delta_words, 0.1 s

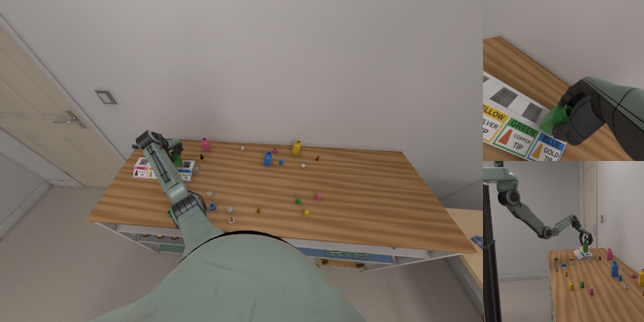R -376 685 603, 1 100 -1, 16 1 99, 37, tips 20 26 148, 31 82 150, 8 82 149, -13 52 68. Base. Head 5 50. Camera 818, 0 77 64, 100 0 0

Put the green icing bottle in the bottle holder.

R left 35 down 3 away 15 ccw 3 close 15t503528492i498486496m499486495r500500500 B500500500 E501500
